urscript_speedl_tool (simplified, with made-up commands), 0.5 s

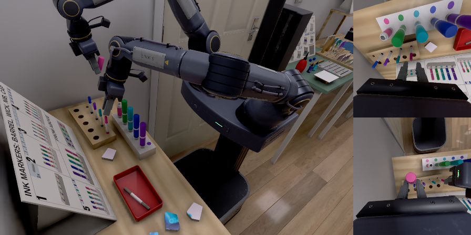R -246 411 711, 20 97 14, 58 0 -82, 19. L -183 486 578, -28 95 -13, 34 -3 -94, 22. Base. Camera 631, 8 65 76, 99 -12 0

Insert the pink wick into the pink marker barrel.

right: speedl(in_tool([0.000, 0.000, 0.000, 0.00, 0.00, 0.00]), a=5)
right: rq_move(255)
left: speedl(in_tool([0.000, -0.002, 0.010, 0.02, 0.01, -0.02]), a=5)
left: rq_move(204)
set_base([0.000, 0.000, 0.000])
